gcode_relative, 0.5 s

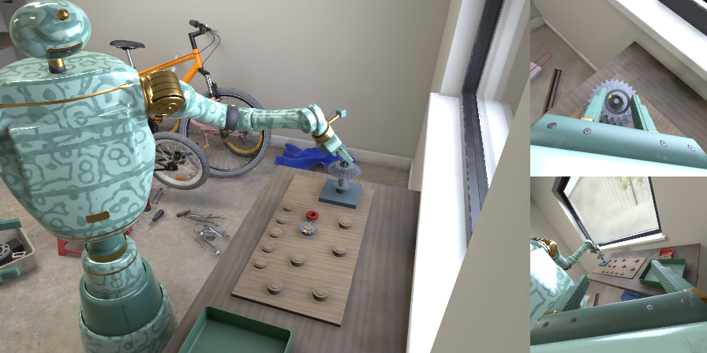R 401 -153 352, 7 99 -7, 98 -9 -19, 110. L 158 794 179, 11 65 -75, 98 -19 -3, 43. Base. Camera 1153 25 919, -75 35 -56, 43 90 0

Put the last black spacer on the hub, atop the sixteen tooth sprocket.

T2 G91 G1 X-0.4 Y0.6 Z-9.2 A0.0 B0.0 C0.0 S30.1
